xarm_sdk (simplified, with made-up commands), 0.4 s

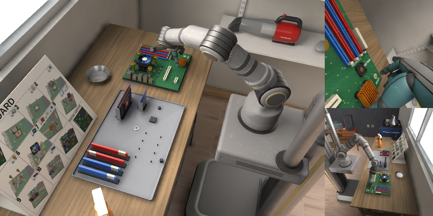R 425 -239 47, -29 -4 -96, 4 -100 3, 60, tips 12 -10 103, 13 89 104, 5 37 64. Base. Camera 207 797 926, 18 -63 -76, -95 -31 3
arm.set_servo_cartesian([425.3, -239.0, 47.0, 178.2, 16.7, 1.6])
arm.set_gripper_position(633)
arm.move_thumb(12.4, -9.9, 103.2)
arm.move_index(13.3, 88.8, 104.0)
arm.move_middle(5.0, 36.7, 64.2)
base.move(0.0, 0.0, 0.0)

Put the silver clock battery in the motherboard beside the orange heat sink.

arm.set_servo_cartesian([429.4, -215.2, 80.4, 178.4, 15.5, 2.7])
arm.set_gripper_position(403)
arm.move_thumb(12.5, 6.9, 93.7)
arm.move_index(12.4, 75.2, 97.5)
arm.move_middle(4.9, 36.2, 62.8)
base.move(-0.1, 0.0, 0.0)
